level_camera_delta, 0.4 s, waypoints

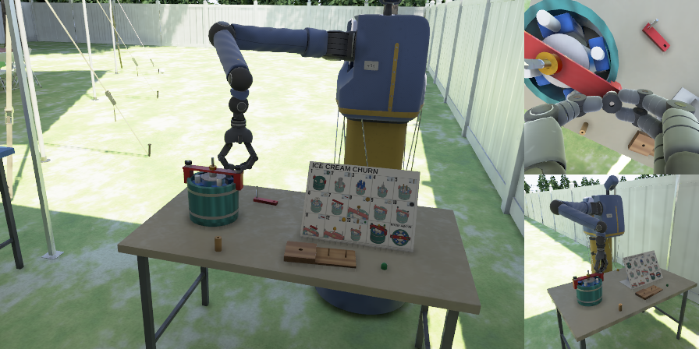R -88 595 1667, -1 100 3, 98 1 20, 20, tips 0 -24 159, 15 19 160, -15 17 159. Base. Camera 822, 0 35 94, 100 -1 0

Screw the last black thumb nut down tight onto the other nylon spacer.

R500500503499592503485t500509495i500494497m500495498 B500500501
